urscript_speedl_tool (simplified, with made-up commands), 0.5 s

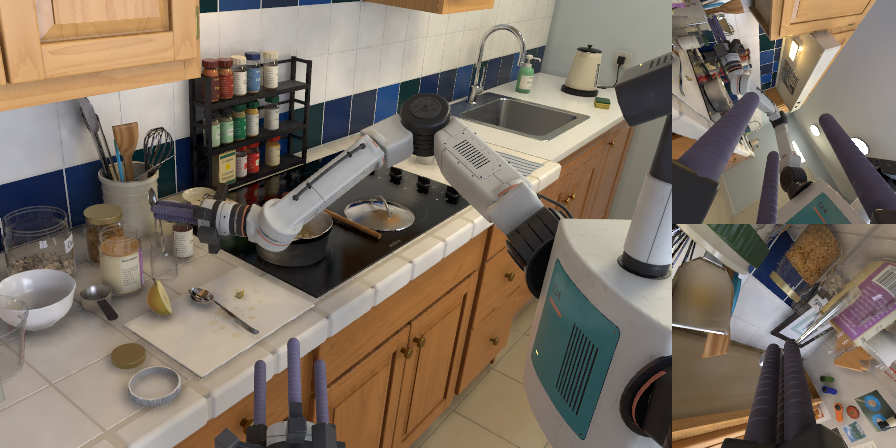R -314 551 1125, -99 2 17, 2 100 -1, 8. L -20 561 691, -10 -47 88, 5 -88 -47, 82. Camera 1618, 3 44 90, 100 -8 0

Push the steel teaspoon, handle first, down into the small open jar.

right: speedl(in_tool([0.001, 0.100, 0.002, 0.00, 0.00, 0.00]), a=5)
right: rq_move(255)
left: speedl(in_tool([0.000, 0.000, 0.000, 0.00, 0.00, 0.00]), a=5)
left: rq_move(75)
